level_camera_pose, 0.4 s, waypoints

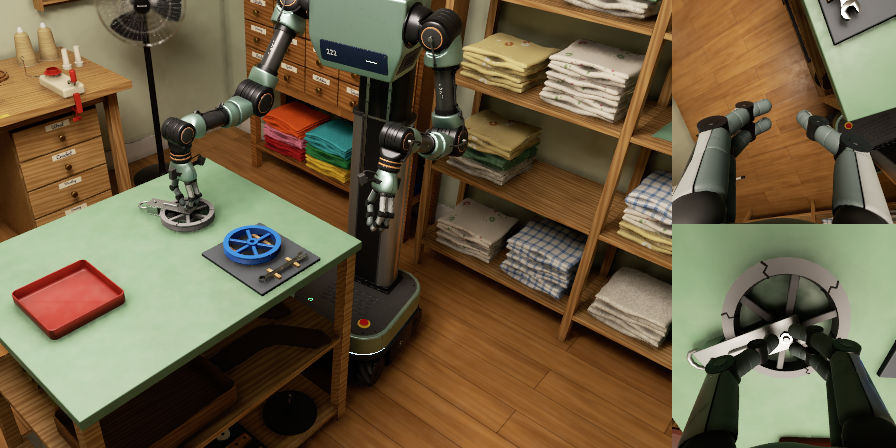R -407 1033 1618, 0 100 0, 81 0 -58, 10, tips 0 -14 145, 12 13 146, -12 13 146. L 138 950 1419, -20 93 -32, -38 23 90, 27, tips 0 23 145, 12 -22 147, -12 -22 147. Base. Camera 1087, 2 56 83, 100 -4 0
R398758655500600500581500442010t500500500i500500500m500500500 L535737605480593468462523590027t500500500i500500500m500500500 B500500500

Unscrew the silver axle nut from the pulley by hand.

R399758655500600500501500400012i500501500m500502501 L535738605480593468462523590028i500499500m500499500
